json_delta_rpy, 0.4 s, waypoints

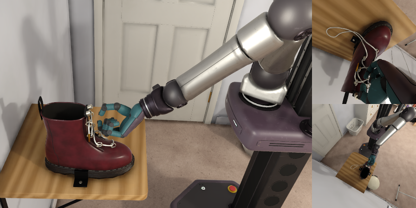R 582 132 189, 99 -2 11, 11 27 -96, 5, tips 18 33 106, 18 62 108, 6 43 74, -10 40 66, -22 39 59. Base. Camera 507 815 748, -10 -80 -59, -99 5 11

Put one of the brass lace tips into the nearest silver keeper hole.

{"arm": {"position": {"x": -1.8, "y": 4.1, "z": -2.1}, "rotation": {"roll": 6.9, "pitch": 3.8, "yaw": -0.8}, "thumb": {"thumb_x": 0.0, "thumb_y": 0.1, "thumb_z": 0.0}, "index": {"index_x": -0.5, "index_y": 0.2, "index_z": -0.2}, "middle": {"middle_x": 0.5, "middle_y": -0.6, "middle_z": -0.3}, "ring": {"ring_x": 0.0, "ring_y": 0.0, "ring_z": 0.1}, "little": {"little_x": 0.2, "little_y": 0.0, "little_z": 0.0}}, "base": {"forward": -0.1, "left": 0.1, "turn_left": 0.0}}
